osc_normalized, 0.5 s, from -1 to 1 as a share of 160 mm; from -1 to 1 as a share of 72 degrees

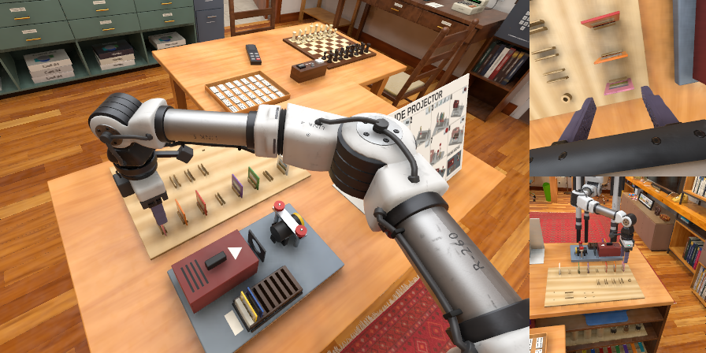R 768 308 94, 0 -1 -100, -94 -35 1, 66. Base. Camera 402 205 578, 62 -24 -75, -26 -96 9

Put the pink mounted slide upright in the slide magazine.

[0.005, 0.007, -0.059, 0.000, 0.000, 0.000, -0.20, 0.000, 0.000, 0.000]
